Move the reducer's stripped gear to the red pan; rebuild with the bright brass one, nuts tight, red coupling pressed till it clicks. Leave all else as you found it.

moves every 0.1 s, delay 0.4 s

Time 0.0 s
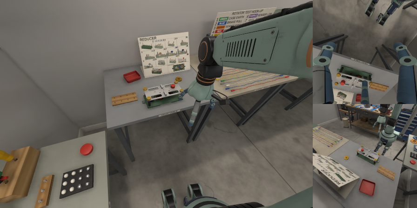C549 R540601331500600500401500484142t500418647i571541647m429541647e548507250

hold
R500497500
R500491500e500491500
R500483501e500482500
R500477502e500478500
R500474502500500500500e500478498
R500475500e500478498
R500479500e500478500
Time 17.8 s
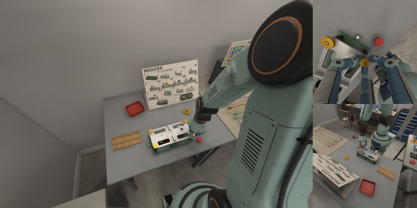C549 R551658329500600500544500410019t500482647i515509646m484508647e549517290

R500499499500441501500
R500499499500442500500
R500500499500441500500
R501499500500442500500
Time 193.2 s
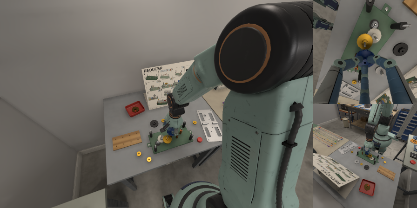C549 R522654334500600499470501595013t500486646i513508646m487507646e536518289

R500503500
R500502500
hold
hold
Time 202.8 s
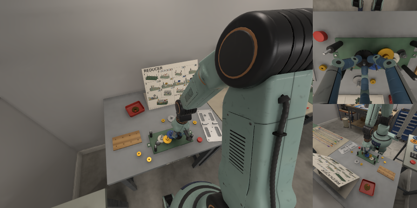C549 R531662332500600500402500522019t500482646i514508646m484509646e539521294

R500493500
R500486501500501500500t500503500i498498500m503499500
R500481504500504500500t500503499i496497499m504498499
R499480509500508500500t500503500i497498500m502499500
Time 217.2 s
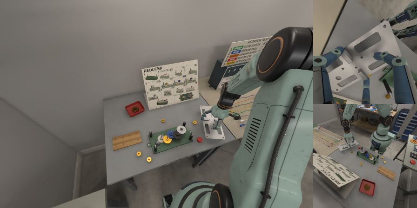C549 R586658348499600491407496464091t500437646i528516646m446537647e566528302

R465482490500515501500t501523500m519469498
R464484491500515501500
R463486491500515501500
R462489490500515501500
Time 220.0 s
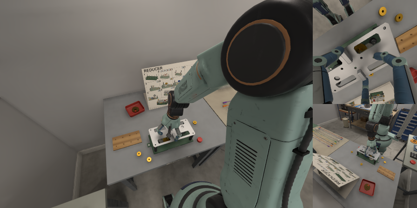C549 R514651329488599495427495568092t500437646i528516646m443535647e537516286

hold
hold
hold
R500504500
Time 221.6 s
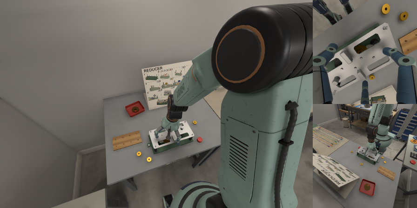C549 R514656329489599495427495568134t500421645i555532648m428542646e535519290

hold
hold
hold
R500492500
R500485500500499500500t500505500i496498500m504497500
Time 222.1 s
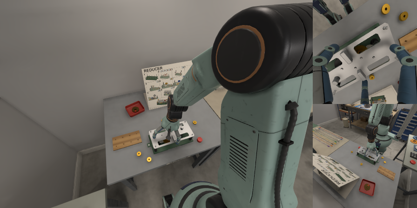C549 R514656329489599495427495568132t500426646i564537647m435538647e535519290

R499485499501495500500t500511500i491495500m510494500
R498488497502491499500t500511500i491495500
R496491494502488499500t500508500i491495500m509494500
R494493492501488499500t500505500i491495500m510494500
R491494490501489499500t500505500i491495500m510494500
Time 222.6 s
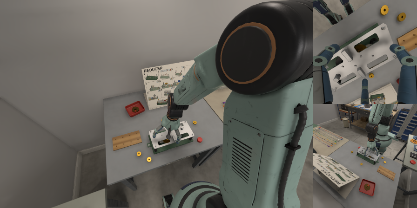C549 R514653329489599495426495568129t500427647i563536647m437537647e536517288

R489496487501489499500t500506500i491495500m510494500
R488499485501488500500t500507500i490494500m510494500
R487500485502488500500t500508500i490494500m510494500
R486502485502489499500t500508500i490494500m510494500
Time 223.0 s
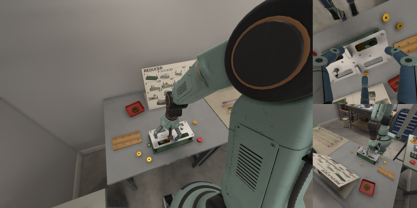C549 R512648326491599496415495553101t500439647i550529647m451528647e536514282

R486503484501488499500t500508500i490494500m511494500
R486504484501488500500t500511500i489494500m511494500
R487505484501489500500t500512500i489494500m511494500
R488507484501489499500t500512500i495497500m505497500
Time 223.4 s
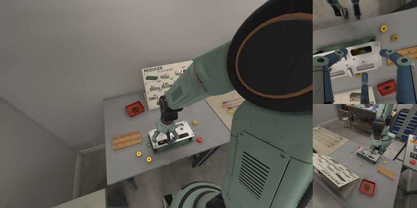C549 R507648321492600497408494539080t500447647i540523647m461522647e535513279

R487508486501488499500t500512500i495497500m504497500
R487509486500488499500t500509500i498499499m501499499
R488509486500488499500t500504499i491495497m509495497
R489510486501488499500t500504500i498498500m501500500
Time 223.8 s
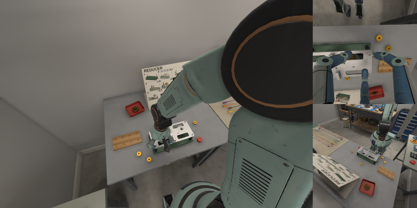C549 R501649313494600497403495522053t500459647i528516647m473515647e532513277

R490512487501489500500t500505498i494496498m506497498
R490514489501489500500t500512496i487493494m512493494
R491514490501488499500t500502499i497499499m502499499
R493514491500488499500t500498502i505503502m494503502
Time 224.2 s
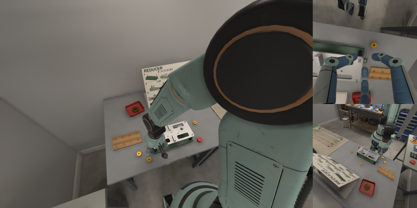C549 R496653307497600498400497503038t500471646i523513646m478512646e527514277

R495514494500489499500t500495503i509505504
R496513496501489499500
R498512498501489499500
R499511499500491499500m499501501
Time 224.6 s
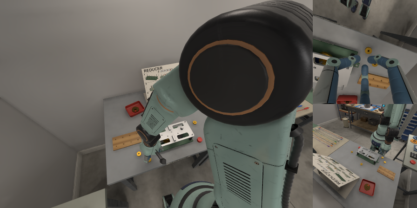C549 R491659302498600499401498485017t500480644i513508643m487507642e520517279

R499509500500494500500
R500506500500497500500
hold
hold
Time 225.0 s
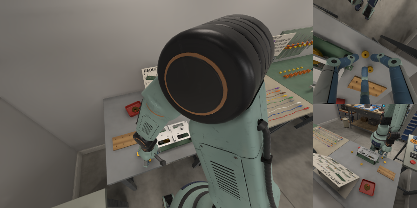C549 R490665300500600499405500468034t500475647i521512646m479512646e515521282

hold
R499507499
R499514499t500505500i496498500m505497500
R499517500
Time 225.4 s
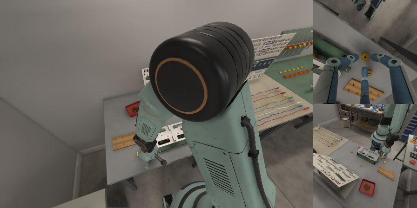C549 R490668300501600499407500463035t500475647i521513646m478513647e513523284

R500514500t500505500i496498500m505497500
R501508500t500505500i496497500m505497500
Rt500505500i496497500m505497500
R500500500t500501500i496497500m501500500
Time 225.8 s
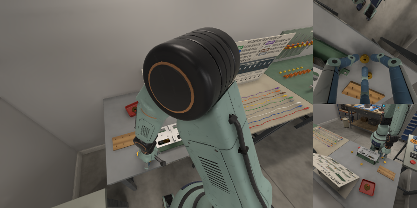C549 R489673300501600499407500463028t500478647i519511646m481511647e509526287

Rt500504498i494497497m506496497
Rt500509495i488494493m513493492
Rt500512494i487493492m515491491
Rt500509496i490495495m512493494
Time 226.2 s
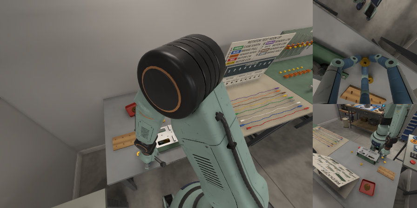C549 R490675300500600499407500463022t500481647i517510647m484510648e508528288

hold
R500499500
R500496500m512493494
R500493500
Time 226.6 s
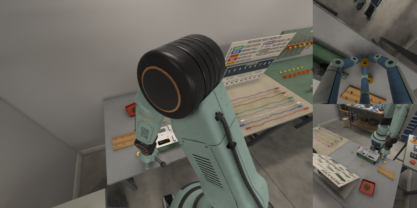C549 R490675300500600499407500463019t500482646i515509646m484509646e508528288

R500492500
R500493500
R500496500
hold
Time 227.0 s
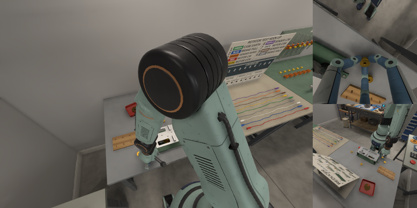C549 R490673300500600499407500463020t500482646i515509646m484509647e508527288

hold
R500490500500488500500
R500478500500475500500
R502466501500471500500
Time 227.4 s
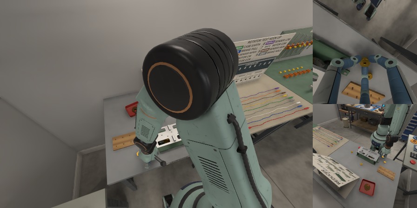C549 R490671300500600499407500463020t500482646i515509646m484509647e510525286

R503456503500471500500t500509496i488495494m514491493
R504451505500471500500t500511495i486494493m515490491
R505450508500471500500t500512494i485493492m517490490
R507452511500471500500
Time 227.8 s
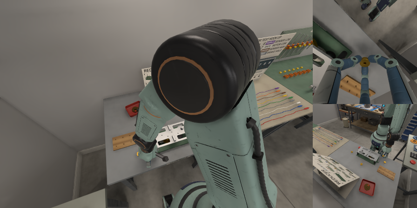C549 R490662300500600499422500437020t500482646i515509646m484509647e517519280

R510457513500471500500
R511469516500471500500
R511486517500471499500
R509508515500471499500
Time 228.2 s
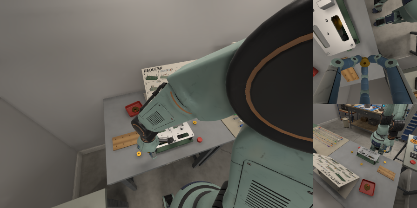C549 R492643303500600500452500412019t500483646i515509646m484509646e529511270

R508527512500471500500
R505538508500471500500
R503540504500472500500
R501532502501477500500
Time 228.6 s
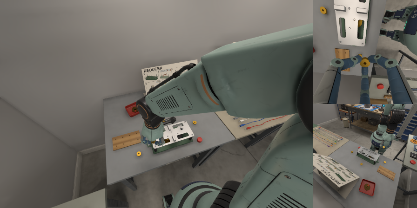C549 R496633310500600500494500400019t500483646i515509646m484509646e538508263

R500520501501485500500
R500510499500492500500
hold
R500500500
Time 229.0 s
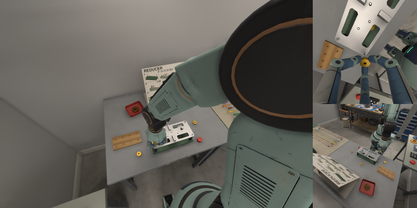C549 R498649312500600499536499407019t500483646i515509646m484509646e530513275

hold
hold
R500501501
R500503501
R500503500
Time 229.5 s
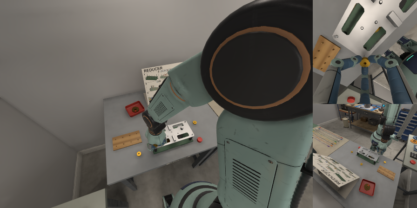C549 R498652312500600499545499411019t500483646i515509646m484509646e527515279

R501503500
R501504500
R500504500
R500503500
R500503500
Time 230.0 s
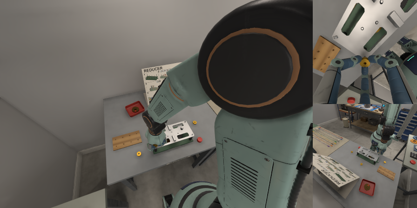C549 R498653313500600499545499411019t500483646i515509646m484509646e527515279

hold
hold
hold
R500501500
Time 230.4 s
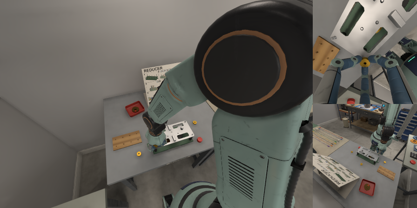C549 R498655313500600499545499411019t500483646i515509646m484509646e526516281

R500502500
R500502500
R500502500501504500500
R500502500501525500500
R500501500500546500500
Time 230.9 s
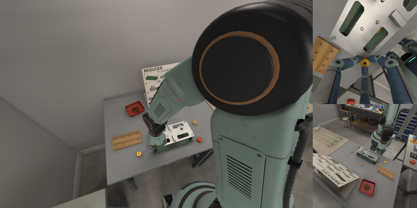C549 R498656313500600499545499411019t500483646i515509646m484509646e525516281

R500500500500556500500
R500499500500558500500
R500499500500558500500
R500499500500559500500t499511495i484494492m517488490
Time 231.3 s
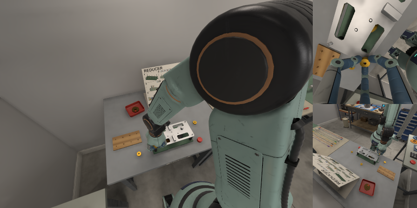C549 R498657313500600500521500402019t500483646i515509646m484509646e525517282

R500499500500558500500
R500499501500559500500
R500499501500559500500
R500499501500558500500
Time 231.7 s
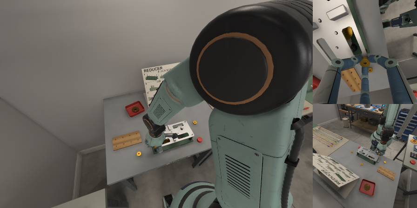C549 R499657312500600500438500421019t500483646i515509646m485509646e525517282

R500499501500558500500
R500499501500558500500
R500499501500559500500
R500499501500558500500
